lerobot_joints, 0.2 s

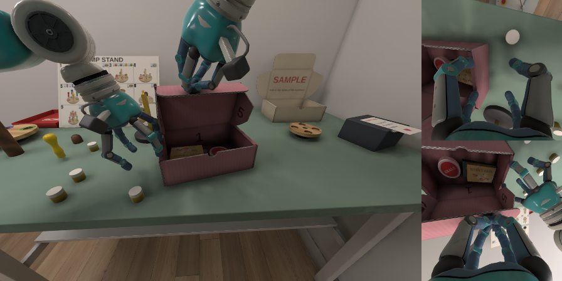R joints 80 35 -65 114 57 -73 33, 454 19 1059, 47 41 -79, 29 77 57, 0, tips 0 -5 120, 5 0 122, 0 6 121, -5 0 121. L joints 55 45 -54 108 74 -81 35, 437 131 926, 7 -29 -95, -85 48 -21, 80, tips 0 47 123, 47 0 123, 0 -46 123, -46 0 123. Torso joints 484. Base. Head -3 30. Camera 165 -4 1103, 87 -5 -50, -5 -100 0
{"right_j1.pos": 80.3, "right_j2.pos": 35.0, "right_j3.pos": -65.4, "right_j4.pos": 114.0, "right_j5.pos": 57.1, "right_j6.pos": -73.3, "right_j7.pos": 33.0, "right_grip.pos": 0, "right_thumb_x.pos": 0.0, "right_thumb_y.pos": -4.9, "right_thumb_z.pos": 120.3, "right_index_x.pos": 4.5, "right_index_y.pos": 0.0, "right_index_z.pos": 122.5, "right_middle_x.pos": 0.0, "right_middle_y.pos": 5.7, "right_middle_z.pos": 121.4, "right_ring_x.pos": -4.6, "right_ring_y.pos": 0.0, "right_ring_z.pos": 121.2, "left_j1.pos": 54.9, "left_j2.pos": 45.2, "left_j3.pos": -54.1, "left_j4.pos": 107.6, "left_j5.pos": 73.7, "left_j6.pos": -80.6, "left_j7.pos": 35.3, "left_grip.pos": 63, "left_thumb_x.pos": 0.0, "left_thumb_y.pos": 46.7, "left_thumb_z.pos": 123.0, "left_index_x.pos": 46.6, "left_index_y.pos": 0.0, "left_index_z.pos": 123.0, "left_middle_x.pos": 0.0, "left_middle_y.pos": -46.2, "left_middle_z.pos": 123.0, "left_ring_x.pos": -45.9, "left_ring_y.pos": 0.0, "left_ring_z.pos": 123.2, "t1.pos": 483.9, "forward.pos": 0.0, "left.pos": 0.0, "turn_left.pos": 0.0, "pan.pos": -3.1, "tilt.pos": 30.0}

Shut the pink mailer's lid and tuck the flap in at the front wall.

{"right_j1.pos": 77.6, "right_j2.pos": 38.7, "right_j3.pos": -65.9, "right_j4.pos": 123.4, "right_j5.pos": 52.4, "right_j6.pos": -75.3, "right_j7.pos": 37.8, "right_grip.pos": 0, "right_thumb_x.pos": 0.0, "right_thumb_y.pos": 21.0, "right_thumb_z.pos": 97.3, "right_index_x.pos": -33.5, "right_index_y.pos": 0.0, "right_index_z.pos": 79.5, "right_middle_x.pos": 0.0, "right_middle_y.pos": -33.3, "right_middle_z.pos": 80.4, "right_ring_x.pos": 31.5, "right_ring_y.pos": 0.0, "right_ring_z.pos": 82.1, "left_j1.pos": 55.2, "left_j2.pos": 43.9, "left_j3.pos": -55.9, "left_j4.pos": 106.0, "left_j5.pos": 72.5, "left_j6.pos": -81.5, "left_j7.pos": 35.2, "left_grip.pos": 69, "left_thumb_x.pos": 0.0, "left_thumb_y.pos": 46.6, "left_thumb_z.pos": 123.0, "left_index_x.pos": 41.7, "left_index_y.pos": 0.0, "left_index_z.pos": 124.9, "left_middle_x.pos": 0.0, "left_middle_y.pos": -54.3, "left_middle_z.pos": 124.0, "left_ring_x.pos": -46.8, "left_ring_y.pos": 0.0, "left_ring_z.pos": 123.4, "t1.pos": 483.4, "forward.pos": 0.0, "left.pos": 0.0, "turn_left.pos": 0.0, "pan.pos": -3.0, "tilt.pos": 30.0}
